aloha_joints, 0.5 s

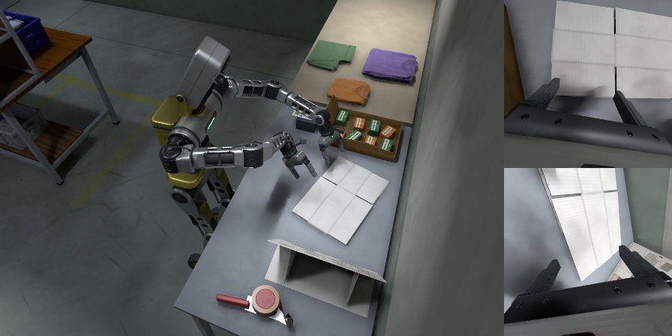R joints 91 -16 -122 70 60 -77 30, 515 75 124, 64 -24 -73, 68 -26 68, 110. L joints 59 42 -66 67 76 -51 -11, 623 259 95, 46 -29 -84, -50 -86 3, 100. Torso joints 469. Base. Camera 645 -933 1411, -23 59 -77, 95 32 -4
[1.035, 0.730, -1.149, 1.167, 1.328, -0.898, -0.200, 0.91, 1.588, -0.284, -2.132, 1.228, 1.049, -1.341, 0.524, 1.00, 0.469, 0.000, 0.000, 0.000]

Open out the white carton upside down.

[0.985, 0.588, -1.104, 0.911, 1.405, -0.749, -0.412, 0.91, 1.422, -0.305, -2.090, 1.092, 0.831, -1.384, 0.492, 1.00, 0.472, 0.000, 0.000, 0.000]
